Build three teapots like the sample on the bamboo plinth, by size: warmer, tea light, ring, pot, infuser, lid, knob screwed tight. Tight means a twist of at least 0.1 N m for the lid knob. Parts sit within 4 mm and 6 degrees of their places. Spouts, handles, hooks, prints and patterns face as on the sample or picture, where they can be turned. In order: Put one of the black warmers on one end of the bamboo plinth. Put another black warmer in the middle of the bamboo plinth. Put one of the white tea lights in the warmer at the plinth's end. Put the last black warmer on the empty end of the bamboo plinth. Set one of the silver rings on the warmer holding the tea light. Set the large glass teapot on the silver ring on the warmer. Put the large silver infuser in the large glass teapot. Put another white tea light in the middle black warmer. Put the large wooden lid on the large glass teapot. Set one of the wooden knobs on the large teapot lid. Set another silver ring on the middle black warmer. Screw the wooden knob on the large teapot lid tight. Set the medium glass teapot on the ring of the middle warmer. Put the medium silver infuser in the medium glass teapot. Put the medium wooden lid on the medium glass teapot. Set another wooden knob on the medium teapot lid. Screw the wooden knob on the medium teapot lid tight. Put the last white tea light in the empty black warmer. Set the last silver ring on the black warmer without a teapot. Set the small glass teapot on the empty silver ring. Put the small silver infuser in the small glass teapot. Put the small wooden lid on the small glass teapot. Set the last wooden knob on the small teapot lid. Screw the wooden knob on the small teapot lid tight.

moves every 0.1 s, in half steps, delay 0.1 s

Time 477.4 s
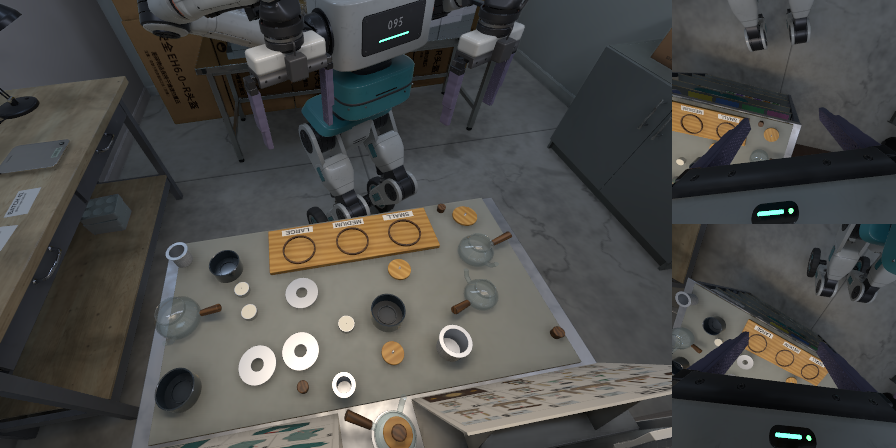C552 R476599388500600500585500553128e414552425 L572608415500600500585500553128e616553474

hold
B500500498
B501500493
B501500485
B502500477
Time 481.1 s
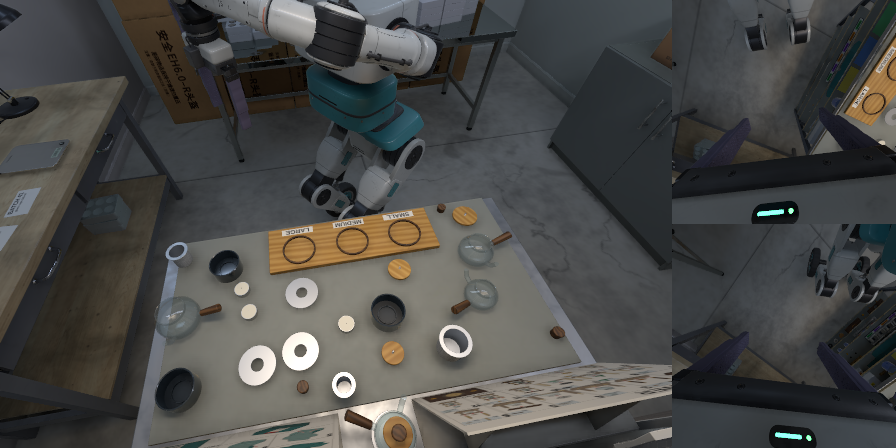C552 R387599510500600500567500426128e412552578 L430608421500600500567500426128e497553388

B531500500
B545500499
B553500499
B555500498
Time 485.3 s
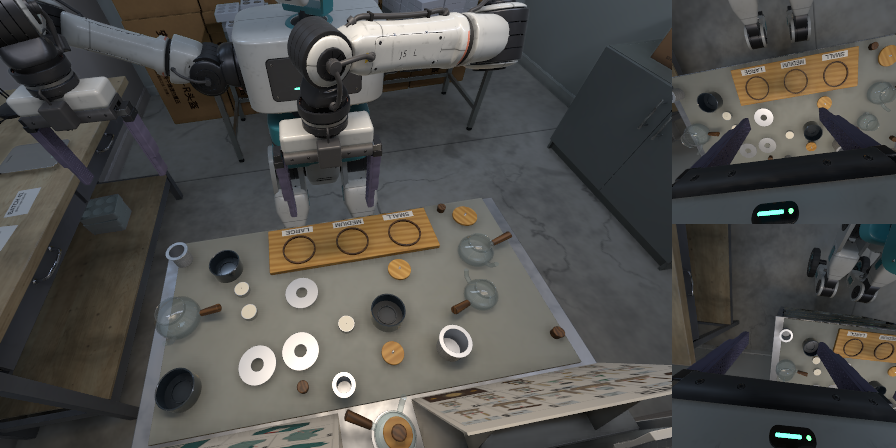C552 R395599360500600500599500513128e354552419 L493608344500600498599501514128e558553381

L496506461482500504500
L495504452475500504500
L494500443470498507500
L490496435468500508500
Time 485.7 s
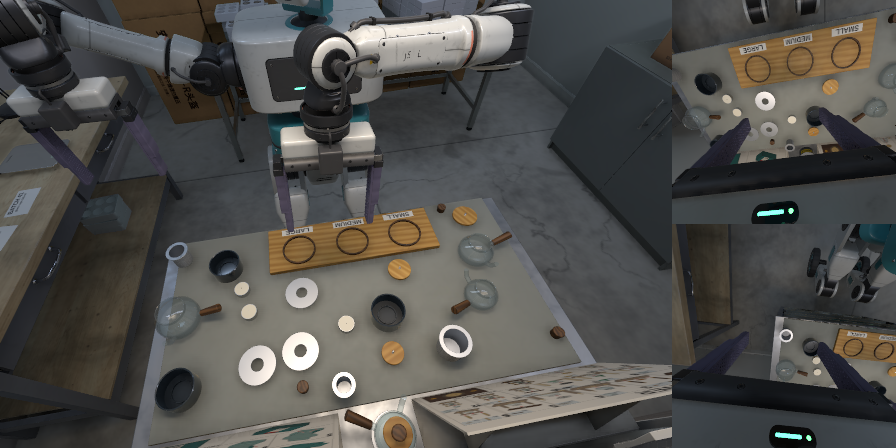C552 R395599360500600500599500513128e354552419 L492609334496598482599506514128e560554382

L487490430465502509500
L484484427461506510500
L481474424456508513500
L475462424451512513500
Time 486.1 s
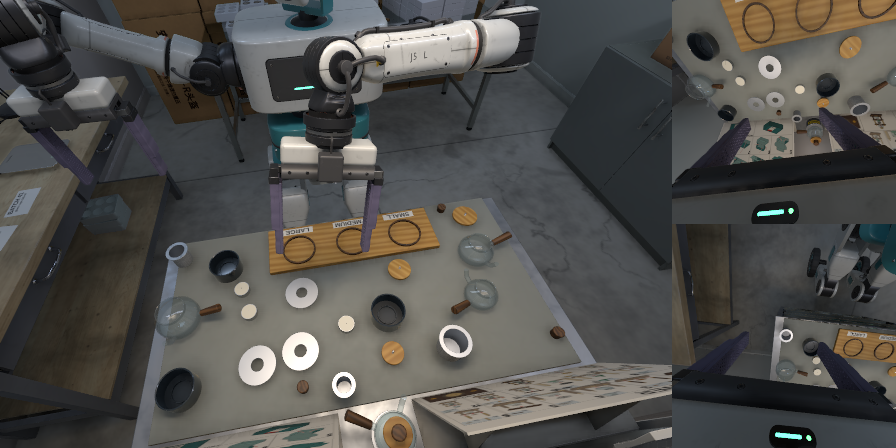C552 R395599360500600500599500513128e354552419 L489606319488589456598517508128e563555382

L468450430449516513500
L463440441449520514500
L455432453447526514500
L446424471445532513500e527512507
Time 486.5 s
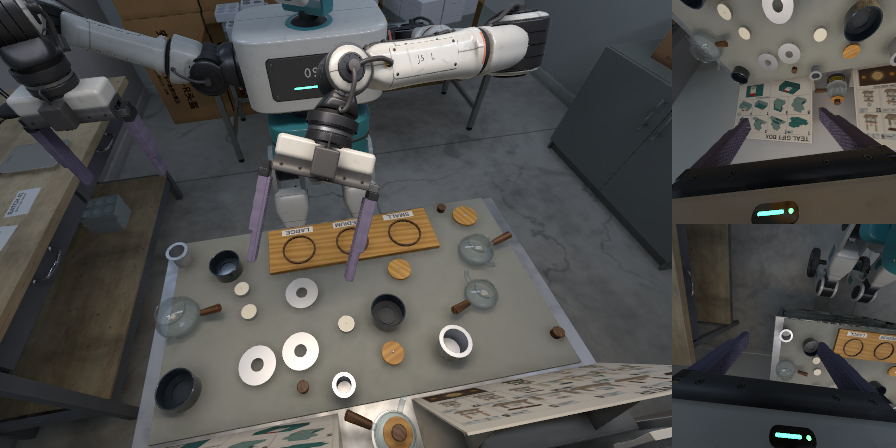C552 R395599360500600500599500513128e354552419 L482595305472565429596526487128e568557383

L441418493446536511500e528508510
L439416513444540509500e528508510
L444418530444540502500e528506511
L449424546444540498500e527504513
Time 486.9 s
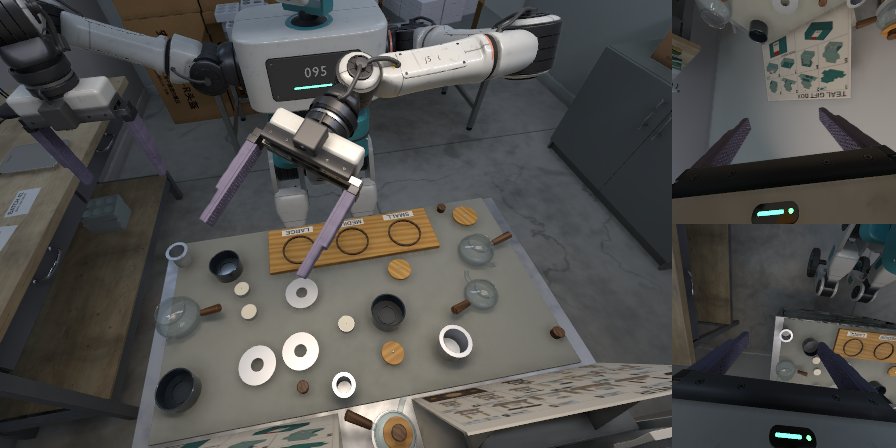C552 R395599360500600500599500513128e354551419 L469577304447530421585519451128e574559385

L449432565446544492500e527500515
L451448585447546489500e528500516
L453466602448548485500e528502516
L457490616450548479500e527506515
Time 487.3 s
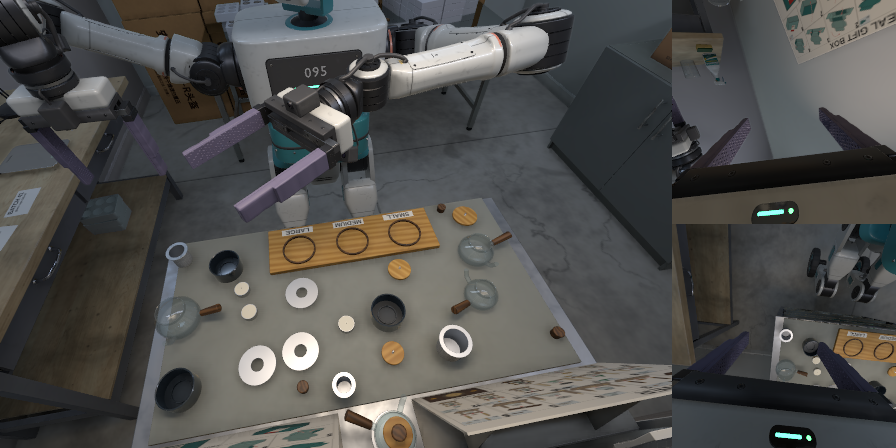C552 R395599360500600500599500513128e354551419 L458564320423505436563488424128e580559388

L463510625453548476500e526504517
L474532628454550472500e525500519
L487554628456550466500
L502570621456546460500
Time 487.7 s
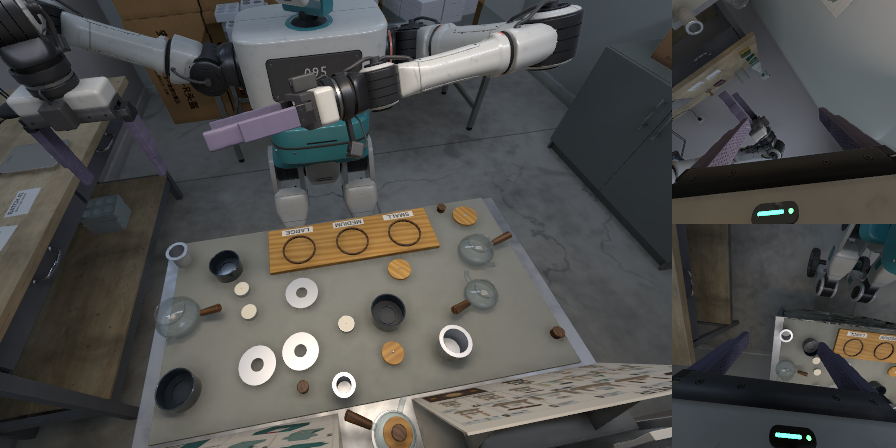C552 R395599360500600500599500513128e354552419 L451568348406505467527450418128e585559392

L521580606453544457500e528500524
L544588584449542451500e533500528
L567596558449538445500e532500532
L584602532450532441500e532502532
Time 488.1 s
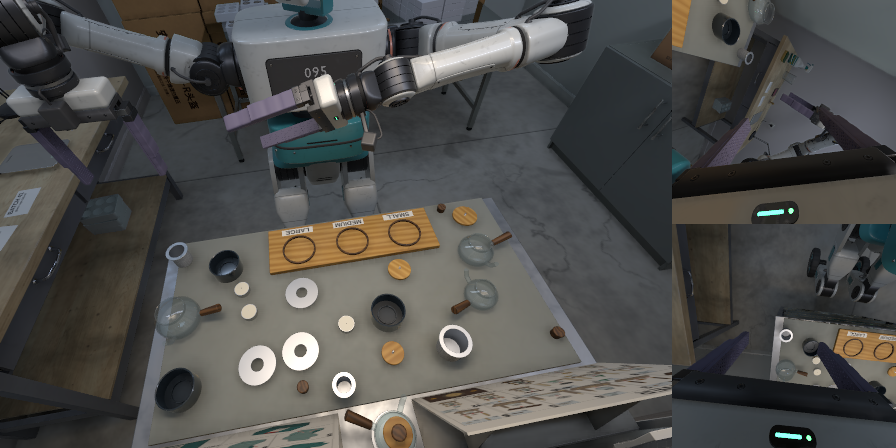C552 R395599360500600500599500513128e354552419 L458587369405531492480422440128e592559397

L598604510453524440500e527498532
L609596488455518439500e525496532
L621584471458512437500e523498531
L628570458461508439500e522500528
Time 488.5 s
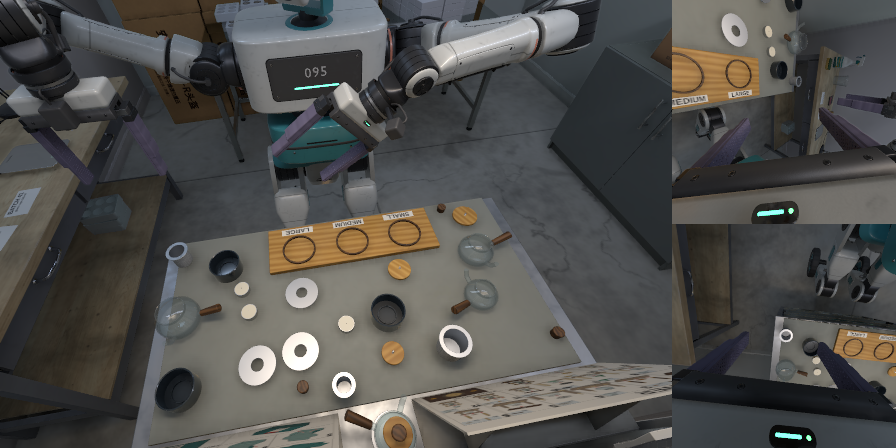C552 R395599360500600500599500513128e354552419 L483610369430570487433429479128e600559406

L630554451465502442500e518500527
L629540448468498445500e517500525
L625524447471494448500e514500522
L620510450473492453500e512500521
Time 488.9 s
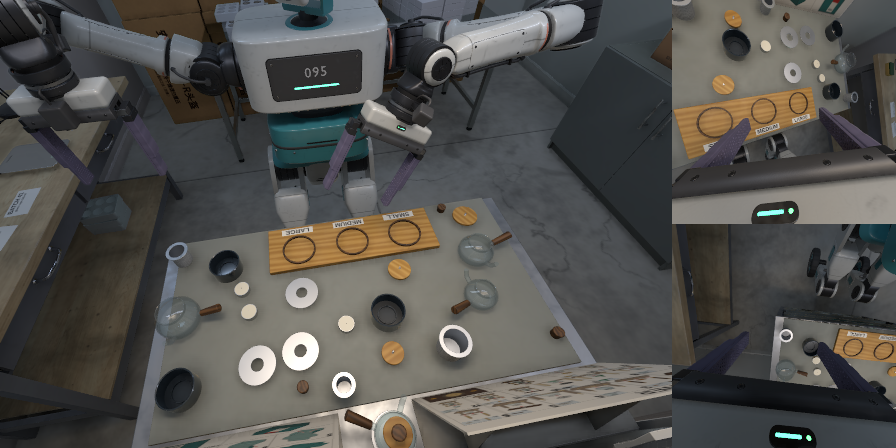C552 R395599360500600500599500513128e354552419 L508619360459586469411455492128e604560411

L614498456477490456500e512500521
L604490461479490461500e509500518
L591486467482490466500e508500515
L578482474484490472500e506500513
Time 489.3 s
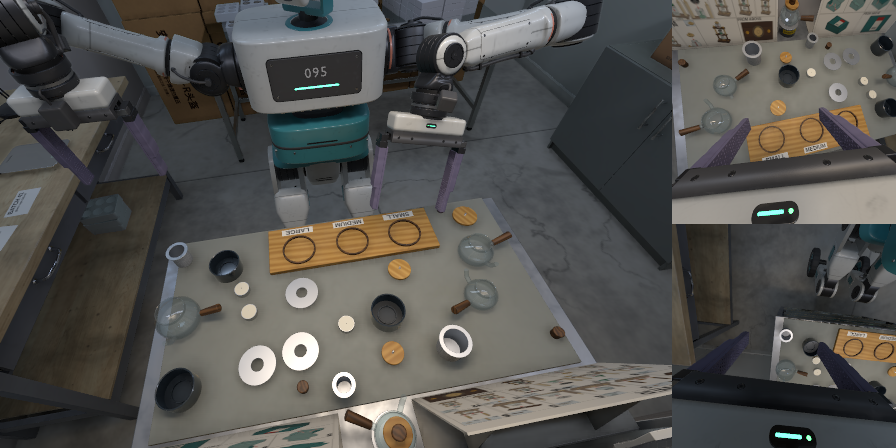C552 R395599360500600500599500513128e354552419 L532619351489587453402483491128e607561416

L565482482487490477500e505500510
L551484486489490482500e506502506
L537488489492492487500
L523492495496496492500
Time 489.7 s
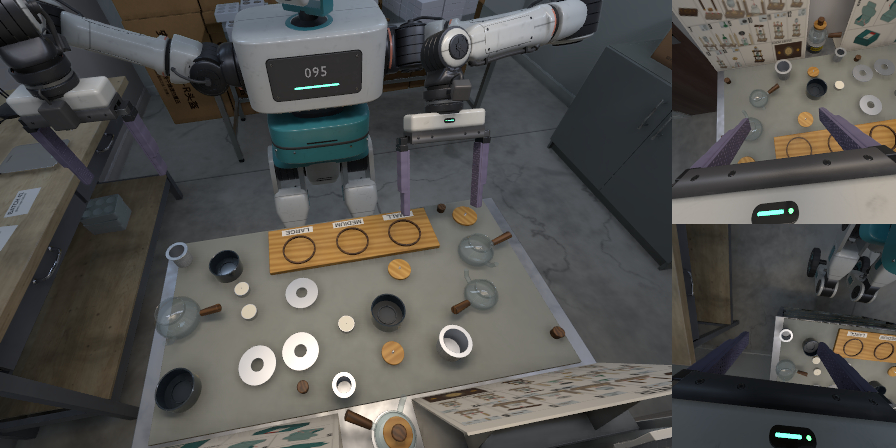C552 R395599360500600500599500513128e354552419 L546615347506583444401498485128e608561419

L511496497
hold
L500500500498500499500
hold
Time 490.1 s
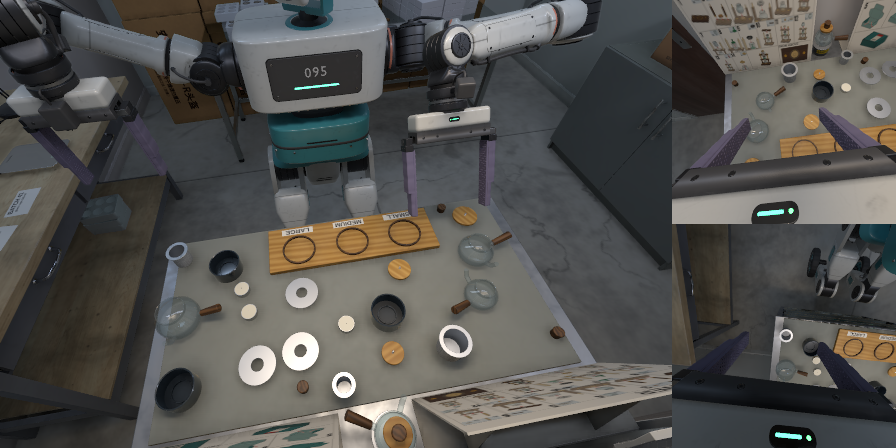C552 R395599360500600500599500513128e354552419 L548614346509582444401500484128e609561419

hold
hold
R498502499500504500500
R496502499498508499500
R494504500499514497500
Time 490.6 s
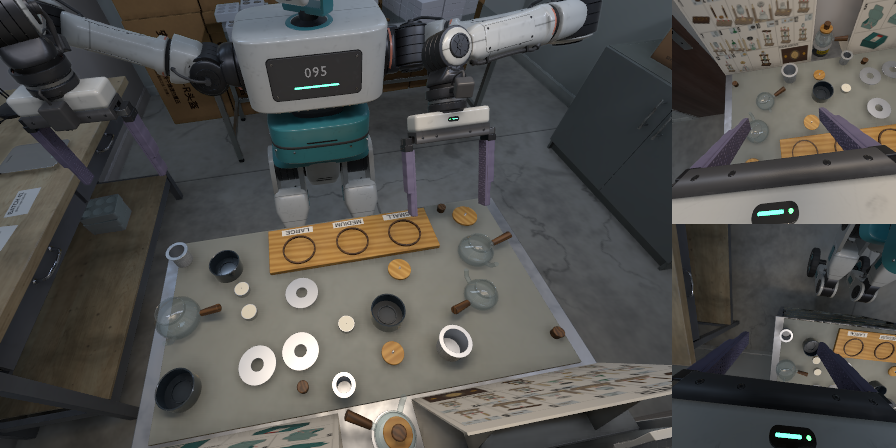C552 R395599360500600500599500512128e354552419 L548614346509582443401500484128e609561419

R490506499499520497500
R488510498497524497500e492512512
R486512497495530496500e490516516
R486514497496536494500e489522513
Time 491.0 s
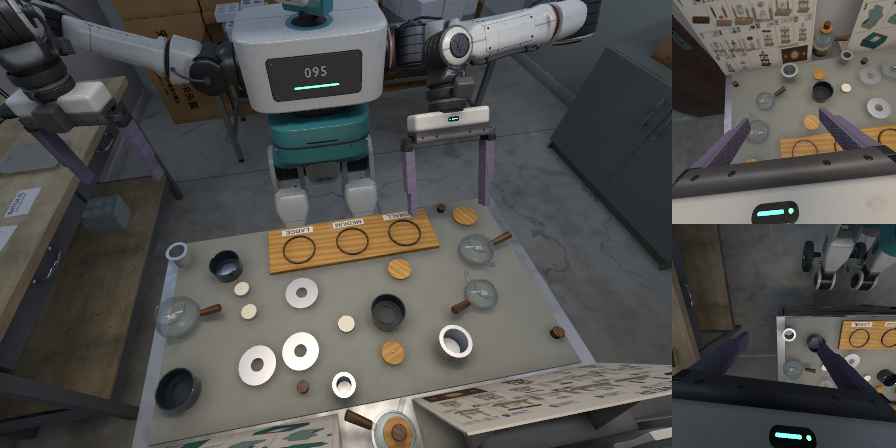C552 R393600359502600498600498498128e352554421 L548614346509582443401500484128e609561419

R487516496498540493500e487526513
R487520494498544493500e487526513
R489522494497546491500e487532513
R492524493497550491500e488534511
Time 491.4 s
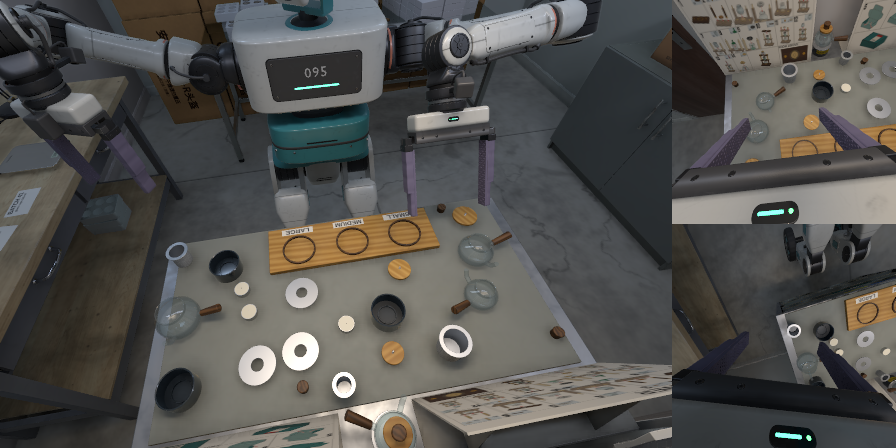C552 R390604359506600494595493468128e349560424 L548614346509582443401500484128e609561419

R495528490497552489500e489538507
R502530488500554487500e489540503
R509530486501556485500
R514532484501558484500e493542496
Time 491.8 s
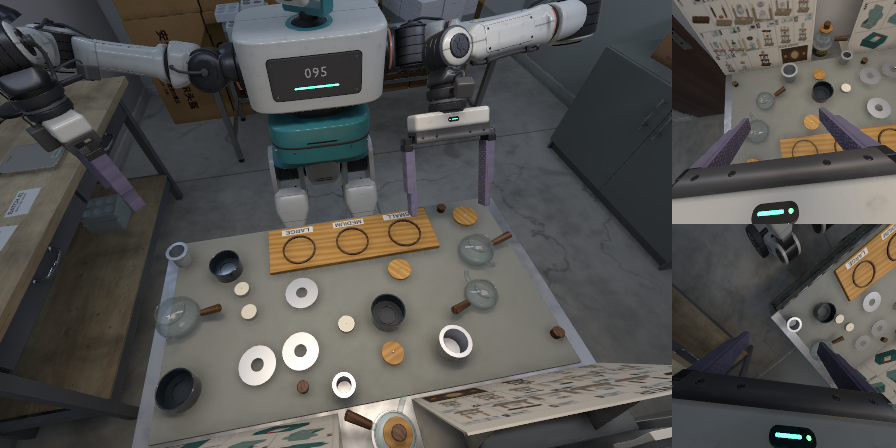C552 R389610356512599490574484435128e347568425 L548614346509582443401500484128e609561420

R520532479501558484500e493550489 L500502500
R527530477503556484500e496548482
R536528474504554482500e498540474
R545526473504554480500e502540469
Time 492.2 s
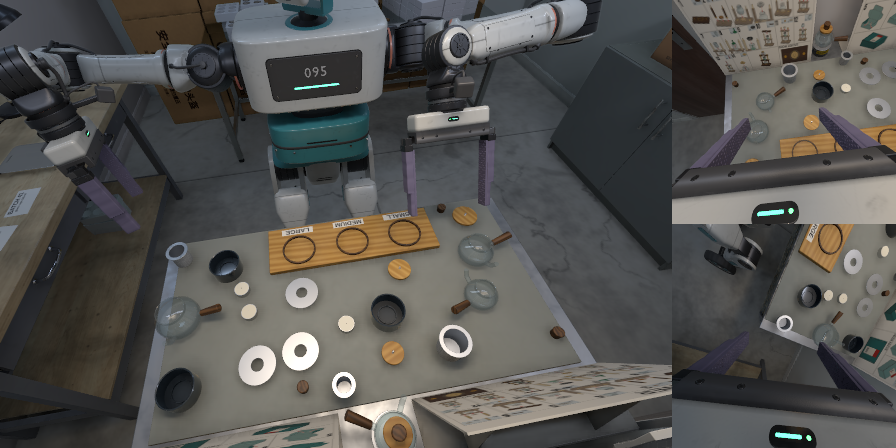C552 R393617352518597484537478410128e345578423 L548614346509582443401500484128e609561419

R551522473504554482500e504540468
R556518472506552483500e509532461 Le500500500
R561512470506552483500e509522454
R570508468506552483500e513516449
